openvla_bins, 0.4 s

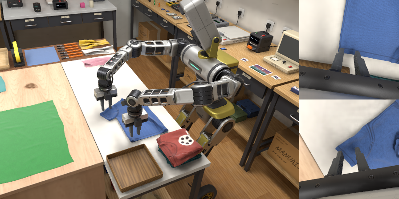R -232 43 1394, -5 81 59, 90 -22 38, 29. L -71 162 1247, -4 80 59, 90 -23 37, 25. Base. Camera 1767, 5 -81 -58

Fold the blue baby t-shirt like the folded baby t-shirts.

119 145 136 128 128 128 74 121 143 135 126 127 130 59 128 128 128
